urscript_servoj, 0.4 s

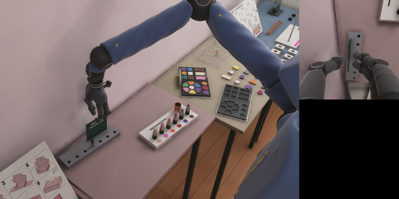R joints 119 8 -125 85 -62 27 -3, 862 39 163, 7 -1 -100, -98 19 -8, 19, tips 0 -22 176, 15 21 178, -15 20 178. Torso joints 623. Camera 105 819 1211, 39 -64 -66, -83 -56 4
servoj([2.0784, 0.1344, -2.1746, 1.4886, -1.0758, 0.4626, -0.0451])
rq_move(222)
set_thumb([0.000, -0.022, 0.176])
set_index([0.015, 0.021, 0.178])
set_middle([-0.015, 0.020, 0.178])
set_torso([0.623])

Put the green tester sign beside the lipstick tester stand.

servoj([2.0416, 0.1344, -2.1822, 1.4801, -1.0626, 0.4408, -0.0487])
set_middle([-0.015, 0.021, 0.178])
